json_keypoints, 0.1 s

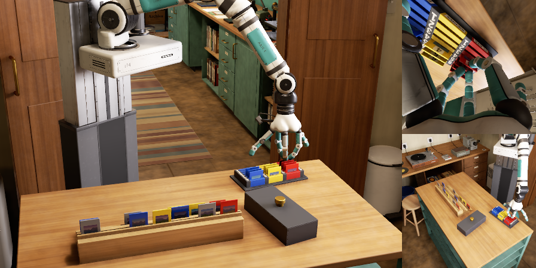R 629 256 72, 13 -7 -99, 62 79 2, 152, tips 0 -119 127, 13 -4 146, 69 95 129, -9 13 147, -16 -5 146. Base. Camera 1633 -1193 858, -65 66 -38, 72 70 0
{"arm": {"points": [613.8, 264.5, 190.3, 575.7, 188.8, 69.5, 682.0, 323.6, 73.6], "thumb": [0.0, -118.7, 127.0], "index": [13.4, -4.2, 146.4], "middle": [68.9, 94.6, 129.4], "ring": [-9.3, 12.8, 146.7], "little": [-15.5, -5.0, 146.4]}, "base": [0.0, 0.0, 0.000]}

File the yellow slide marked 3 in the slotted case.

{"arm": {"points": [614.4, 264.1, 196.5, 576.2, 188.2, 75.6, 682.7, 323.4, 79.8], "thumb": [0.0, -118.9, 126.8], "index": [13.8, -4.2, 146.5], "middle": [69.2, 94.8, 129.1], "ring": [-9.9, 13.6, 146.8], "little": [-15.0, -5.2, 146.5]}}
